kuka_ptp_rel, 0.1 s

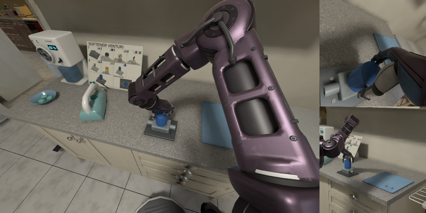R joints 123 9 -138 107 98 -78 156, 467 -102 113, 0 0 -100, 29 -96 0, 69, tips 13 -2 104, 20 80 106, 5 80 105, -8 34 55, -18 33 50. Torso joints 715. Base. Camera 131 -19 527, 68 -15 -72, -21 -98 0

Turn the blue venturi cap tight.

PTP_REL {A1 3.39, A2 0.74, A3 -0.14, A4 1.46, A5 0.56, A6 0.84, A7 -0.56}
SET_torso({t1 -1.0})
